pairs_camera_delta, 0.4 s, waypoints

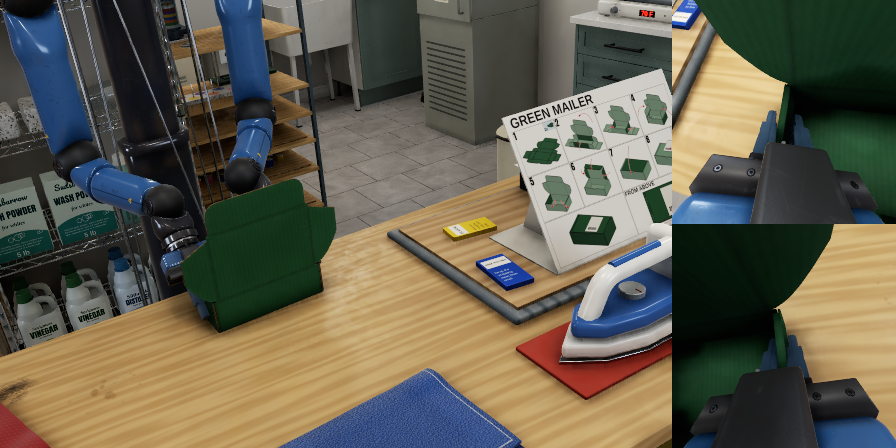R -230 157 1286, 43 88 -22, -85 31 -42, 13. L -54 80 1374, 59 79 -15, -79 54 -30, 23. Base. Camera 1624, -11 -89 -44

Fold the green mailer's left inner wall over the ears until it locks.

R: position x=+2 y=+1 z=+0 rotation rx=+0.0 ry=-0.5 rz=-0.3 grip=-7 | L: position x=+4 y=+9 z=+5 rotation rx=+0.7 ry=-0.8 rz=-0.9 grip=-6 | base forward=+0 left=+0 turn_left=+0.0
